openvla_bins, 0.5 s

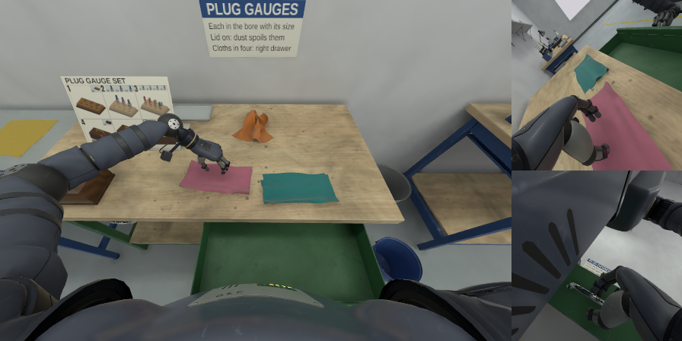R 115 478 516, -35 -49 80, -14 -82 -56, 26, tips 15 26 125, 24 67 126, 6 67 125, -10 40 66, -21 39 60. L -159 -3 667, 1 59 81, -99 -8 8, 49, tips 14 -15 124, 24 -79 125, 7 -79 125, -10 -40 66, -22 -39 59. Base. Head 0 54. Camera 1493, 0 -58 -81

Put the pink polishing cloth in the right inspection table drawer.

146 126 92 120 106 86 80 128 126 128 128 129 129 128 129 127 128 128 128 128 128 128 128 128 128 128 128 128 130 128 128 128 128 128 128 128 128 128 128 128 128 128 128 128 128 128 128 128 128
